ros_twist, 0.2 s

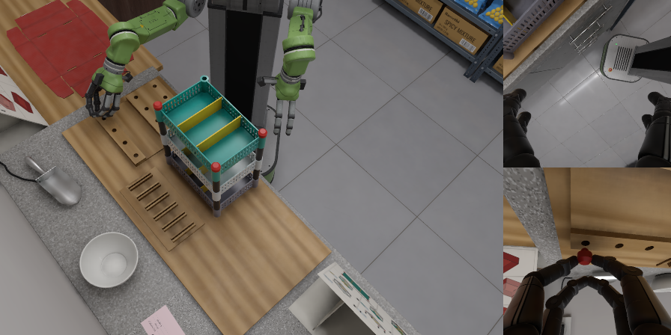R 459 -395 76, 55 -34 -77, 52 85 0, 16, tips 18 -19 145, 18 13 146, -18 5 145, -18 -4 146. L 389 166 131, 1 -7 -100, -99 -15 0, 126, tips 18 91 135, 18 -91 135, -18 -92 135, -18 91 135. Base. Camera 1185 105 1184, -48 0 -88, -12 99 6

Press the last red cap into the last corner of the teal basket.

right_twist: {linear: {x: -0.001, y: 0.104, z: 0.199}, angular: {x: 0.01, y: -0.01, z: 0.36}}
right_gripper: {position: 0.001}
right_thumb: {thumb_x: 0.004, thumb_y: -0.011, thumb_z: 0.007}
right_index: {index_x: 0.000, index_y: 0.019, index_z: 0.020}
right_middle: {middle_x: 0.000, middle_y: 0.012, middle_z: 0.017}
right_ring: {ring_x: 0.000, ring_y: -0.014, ring_z: 0.019}
left_twist: {linear: {x: 0.001, y: -0.002, z: 0.000}, angular: {x: 0.00, y: 0.00, z: 0.00}}
left_gripper: {position: 0.126}
left_thumb: {thumb_x: 0.000, thumb_y: 0.000, thumb_z: 0.000}
left_index: {index_x: 0.000, index_y: 0.000, index_z: 0.000}
left_middle: {middle_x: 0.000, middle_y: 0.000, middle_z: 0.000}
left_ring: {ring_x: 0.000, ring_y: 0.000, ring_z: 0.000}
cmd_vel: {linear: {x: 0.000, y: 0.000}, angular: {z: 0.00}}
